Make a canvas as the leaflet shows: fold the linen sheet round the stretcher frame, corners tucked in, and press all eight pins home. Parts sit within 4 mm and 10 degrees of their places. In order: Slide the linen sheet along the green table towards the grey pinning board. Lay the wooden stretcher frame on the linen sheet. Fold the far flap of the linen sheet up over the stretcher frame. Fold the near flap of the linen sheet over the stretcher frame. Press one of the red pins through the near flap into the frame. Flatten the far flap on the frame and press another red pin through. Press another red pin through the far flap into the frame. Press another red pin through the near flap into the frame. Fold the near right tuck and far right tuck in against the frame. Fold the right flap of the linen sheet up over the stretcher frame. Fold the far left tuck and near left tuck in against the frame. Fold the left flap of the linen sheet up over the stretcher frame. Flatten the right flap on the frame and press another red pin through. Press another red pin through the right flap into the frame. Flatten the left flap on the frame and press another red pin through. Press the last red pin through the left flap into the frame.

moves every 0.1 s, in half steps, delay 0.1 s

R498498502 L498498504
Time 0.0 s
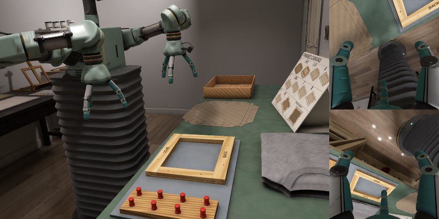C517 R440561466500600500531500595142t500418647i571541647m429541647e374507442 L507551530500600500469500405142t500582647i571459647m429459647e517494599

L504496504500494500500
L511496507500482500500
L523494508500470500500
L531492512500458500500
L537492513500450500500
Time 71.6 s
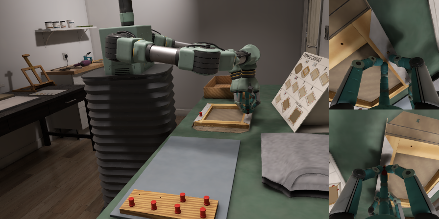C517 R583596533500600500423500564007t500489646i511506646m490505646e532531485 L589604565516595475591476466011t500521644i508492642m493497641e556540646

Lt500502503i506497502m494496502
Li499500500
Rt500511494i488490492 Li497501499
hold
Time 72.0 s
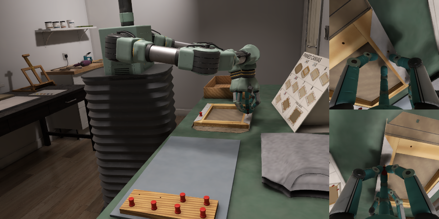C517 R583596533500600500423500564007t500489646i511506646m490505646e532531485 L588603566517595475591475466030t500522647i522488648m481489647e556540646

R498504502
R498512506
R499516508 Lt500503501
R498516506
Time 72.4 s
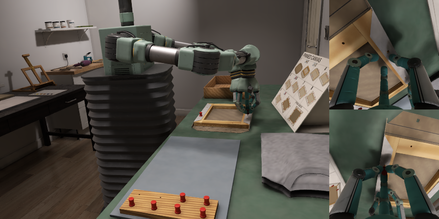C517 R583596534500600500423500564007t500489646i511506646m490505646e532532486 L588603566517595475591475466029t500521647i520489647m481489647e556540646

R498514502
R498512500
R498512500 Lt500503502
R498510500
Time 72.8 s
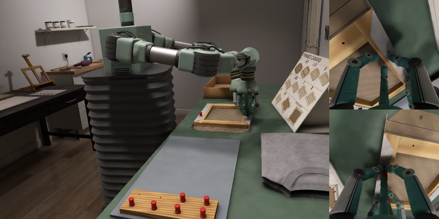C517 R583599534500600500423500564007t500489646i511506646m490505645e532533487 L588603566517595475591475466029t500522646i520489647m481489647e556540646

R498510500t500512494i487490491
Rt500513493i485489489m514491491
Rt500515492i483488488m516490489
Rt500516491i482487487m517490488
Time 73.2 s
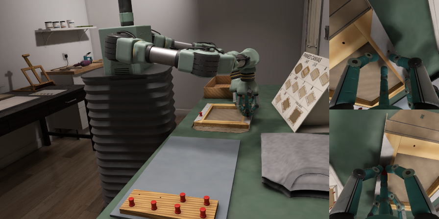C517 R583600534500600500423500564007t500489646i510506645m490505645e532534487 L588603566517595475591475466029t500522647i520489647m481489647e556540646

Rm517490489
hold
hold
R498510500t500520488i477485483m522487484 Lt500503501
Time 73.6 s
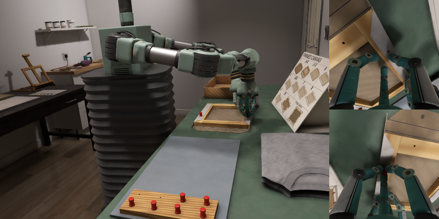C517 R583600534500600500423500564006t500489646i510505645m490505645e532534487 L588603566517595475591475466029t500522647i520489647m481489647e556540646

R498514500t500521487i476484481m523487483
R498518500
R498522498 Lt500503502
R496526498
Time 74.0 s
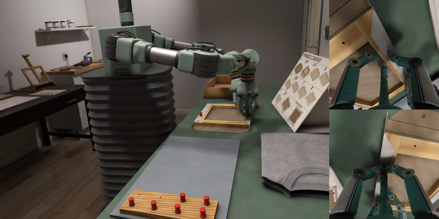C517 R583601534500600500424500564006t500489645i510505645m490505645e532534487 L588603566517595475591475466030t500523646i520489647m481489647e556540646

R496528498
hold
Ri475486481m525486481 Lt500502501
R498520500
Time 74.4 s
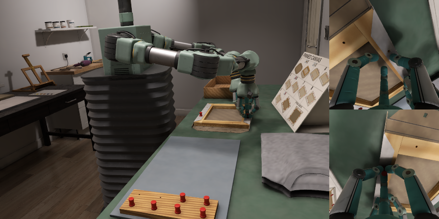C517 R583602534501600500423500564006t500490645i510505645m491505645e531535487 L588603566517595475591475466030t500523647i520489647m481489647e556540646

hold
Lt500501501
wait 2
R496510500t500511495i486492492m513492492 L498504498
R496502500t500499500i499500500m501500500 L498494498t500506501i504498500m496498500
R496498498t500498500i501500500m499501500 L498476498t500516501i511494500m489494500
R496492498t500497500i502501500m498501500 L498454500t500527500i518490500m482490500
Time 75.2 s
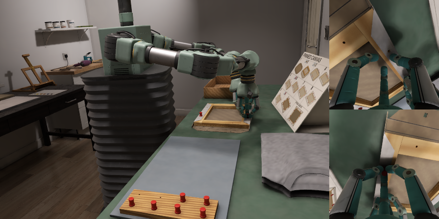C517 R583602534500600500423500564007t500489645i511506645m490506645e532535487 L588603566516596476591476466031t500524647i520488647m480488647e556540646

R496472498t500497500i502501500m497501500 L501428510t500529499i521488500m479488500
R494450496t500494500i504502500m495503500 L502414528t500515499m484491500
R482430479t500494501i505503501m494503501 L510424561t500504500
R471426456t500495501i504502501 L517444593t500498500
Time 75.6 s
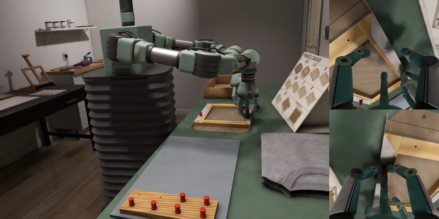C517 R583600534500600500423500564015t500485645i514508645m487508645e532533486 L589596567515596476591477466082t500554647i541477647m459477647e557535648

R452442421t500497501 L524464619
R438464394 L527472624
R425482373 L524480611
R420490363 L518484585
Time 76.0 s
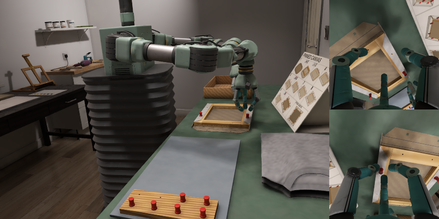C517 R578590525500600500423500564024t500480646i517510646m483510646e527527476 L592588582515596476591477466086t500552647i544475647m456475647e554529661

R418492361 L510488551
R418494361 L504492526
R420494361
R420494361
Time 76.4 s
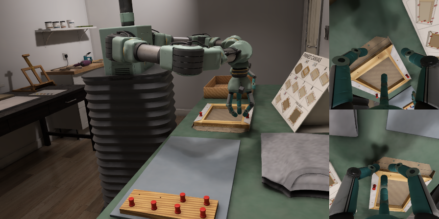C517 R566589504500600500423500564025t500480646i517510646m482510646e512526458 L594586593515596476591477466086t500552647i544475647m456475647e551528669

R420494363
R418492363
R418492363
R418492363
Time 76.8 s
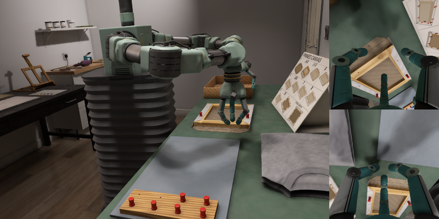C517 R554589483500600500423500564025t500480646i517510646m482510646e495524444 L595586593515596476591477466086t500552647i544475647m456475647e551528669

R420494363
R420494363
R420494363
R420492365
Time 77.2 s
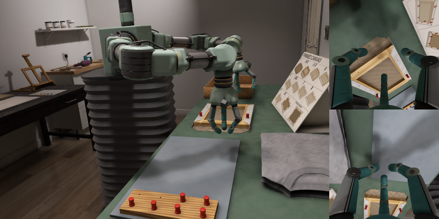C517 R542588461500600500423500564025t500480646i517510646m482510646e476521436 L594586593515596476591477466086t500552647i544475647m456475647e551528669

R420492365
R420492365
R420492363
R420492365
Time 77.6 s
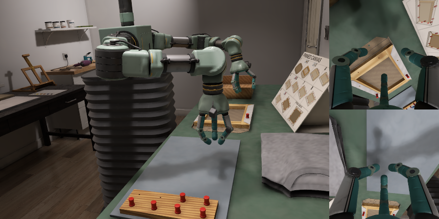C517 R530587440500600500423500564025t500480646i517510646m482510646e460520433 L594586593515596476591477466086t500552647i544475647m456475647e551528669

R420492363
R420492365
R420492365
R420494365
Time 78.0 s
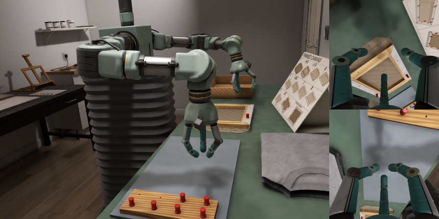C517 R518586419500600500423500564025t500480646i517510646m482510646e449518432 L594586593515596476591477466086t500552647i544475647m456475647e551528669

R425506373
R432522387
R450542419
R469554452
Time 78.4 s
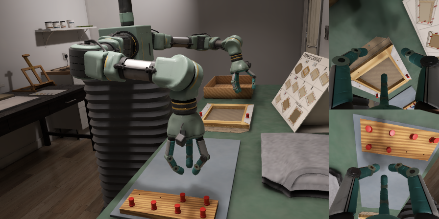C517 R507587399500600501423500564025t500480646i517510646m482510646e445518432 L594586593515596476591477466086t500552647i544475647m456475647e551528669

R487544481
hold
hold
hold
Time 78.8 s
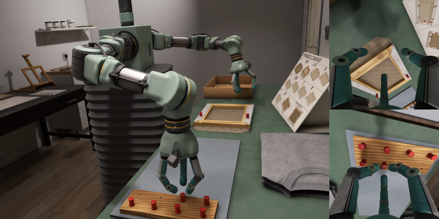C517 R503595392500600500423500564025t500480646i517510646m482510646e447519432 L595586593515596476591477466086t500552647i544475647m456475647e551528669

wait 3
R498496502
hold
R498494504
hold
hold
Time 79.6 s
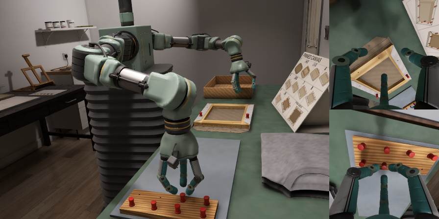C517 R503595392500600500423500564025t500480646i517510646m482510646e447519432 L594586593515596476591477466086t500552647i544475647m456475647e551528669

R498496504
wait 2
R498510504
R498522504t500504500i497499500m503499500
R498532504t500505500i497498500m503498500
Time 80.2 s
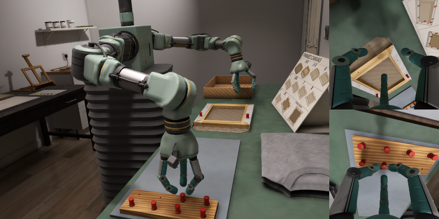C517 R503596393500600500423500564024t500480647i517510646m483510646e447520432 L594586593515596476591477466086t500552647i544475647m456475647e551528669

R498532502t500505500m503498500
R498522502t500505500i497498500m503498500
Rt500505500i497498500m503498500
Rt500505500i497498500m504498500
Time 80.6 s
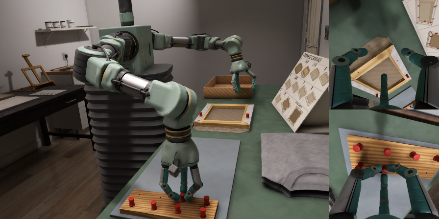C517 R503601393500600500423500564015t500486647i514508646m486508646e448521432 L594586593515596476591477466086t500552647i544475647m456475647e551528669

Rt500503500i496498500m504498500
Rt500499500i501500500m504498500
Rt500506496i493496496m506497496
Rt500513493i485492491m513492491
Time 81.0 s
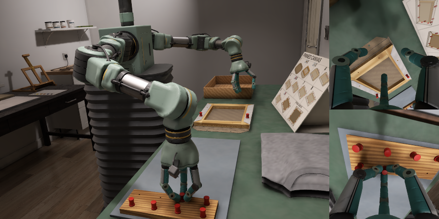C517 R503601393500600500423500564010t500488647i513507647m489506647e448521432 L594586593515596476591477466086t500552647i544475647m456475647e551528669

Ri485492491
hold
hold
R498476502 L500498504498490504500
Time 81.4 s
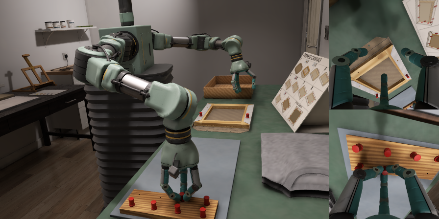C517 R503601393500600500423500564007t500490646i511507646m490506645e448521432 L594586593515596476591477466086t500552647i544475647m456475647e551528669

R500456506i487491492 L500498506496480506500
R510432521 L503498508495466508500
R523424546 L503496508493456511500
R544434579 L505496510493450513500
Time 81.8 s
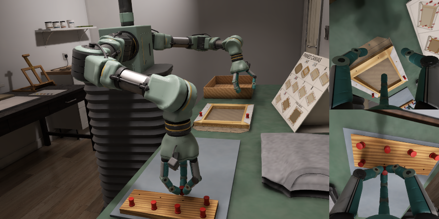C517 R504595394500600500423500564007t500490646i511506646m490505645e446520432 L595586594514596476595480476086t500552647i544475647m456475647e551528669

R560454608 L505496510493448513500
R571472625 L505498510493448513500
R578480635 L505498508493450513500
R578482637e550500498 L505496508491450513500
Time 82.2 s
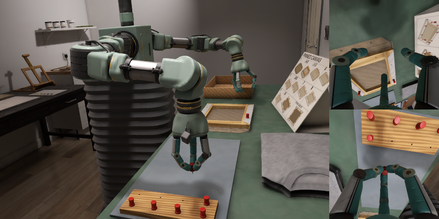C517 R513588409500600500423500564007t500490646i511506646m490505645e446518432 L596586595515596476599486503086t500552647i544475647m456475647e551530669

R578484639e562502500 L505496508491450513500
R578484637e572502503 L505496510491448513500
R576486639e581502504 L505496510493448513500
R576486639 L505498510493448513500
